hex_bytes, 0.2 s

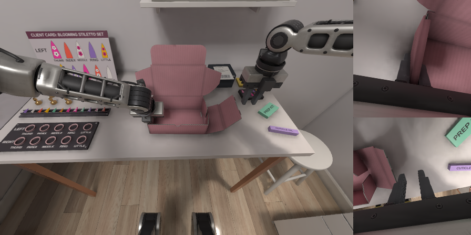R 260 335 359, 0 100 0, 100 0 -1, 24. L -100 431 372, 0 88 48, 100 0 0, 9. Base. Head 0 50. Camera 450, 0 77 64, 100 0 0

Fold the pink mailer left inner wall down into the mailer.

800800800800800800C708437FB7838037F7803FFF8037FE7FE800800
